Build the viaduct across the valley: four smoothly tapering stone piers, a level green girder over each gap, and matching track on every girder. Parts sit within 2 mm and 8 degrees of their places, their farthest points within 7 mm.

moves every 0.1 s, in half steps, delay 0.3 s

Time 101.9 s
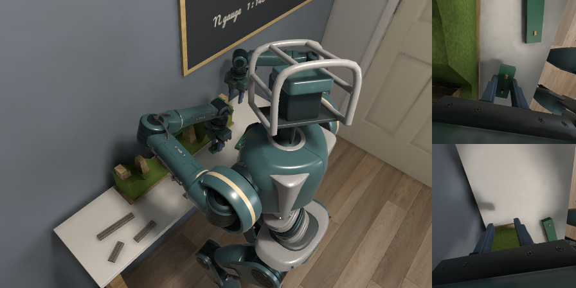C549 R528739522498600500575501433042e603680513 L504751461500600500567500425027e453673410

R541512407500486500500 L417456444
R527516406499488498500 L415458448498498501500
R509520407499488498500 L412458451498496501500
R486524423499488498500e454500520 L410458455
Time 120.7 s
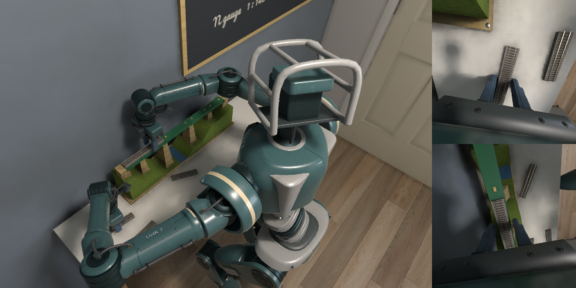C549 R445722438499600499573500432037e513672469 L418762378501600499566499425026e441680312

R593500546 L500498500
R600510546 L500488500
R601514548 L504476502
R601514548e583504572 L516458512
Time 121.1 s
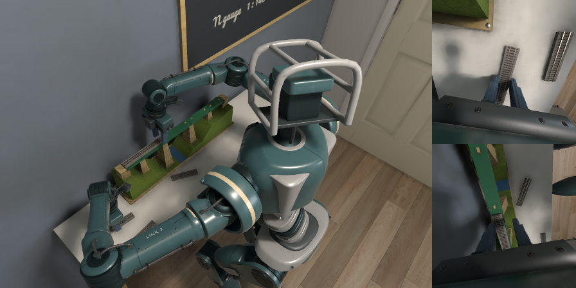C549 R458717445498600500573501432037e525668487 L418762378501600500566499425023e441680312

R600514549e588502565 L529442523500498500500
R600514549 L550438538500496500500e494482510
R601516548 L567446549e486478524
R601516548 L576454556500498500500
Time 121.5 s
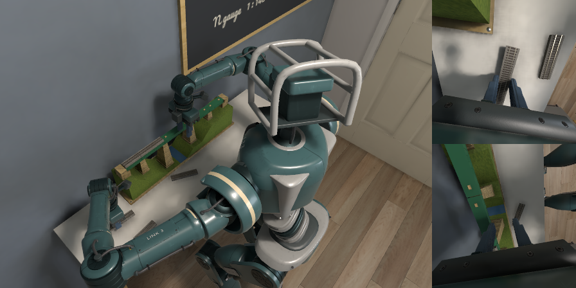C549 R480719455498600500573501432037e543669503 L420755379500600500566500425023e442679311

R600514549 L578458559500496500500
R590514545 L575460563
R577518539 L570460566499498498500
R553520525 L564460572e473460582
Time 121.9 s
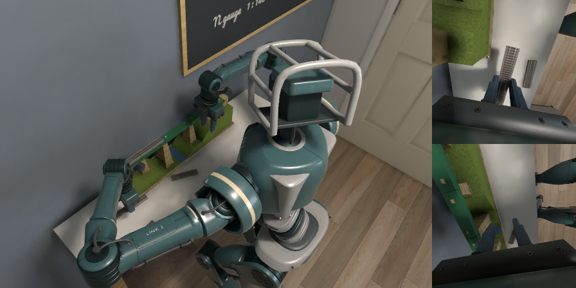C549 R502723465498600500573501432037e565672513 L435743390500600500568500427023e438674318

R529518514 L557460580502496499500e478458591
R510510506 L549462585e485462599
R503504501 L541462587500498500500e492464599
L534462591500498500500
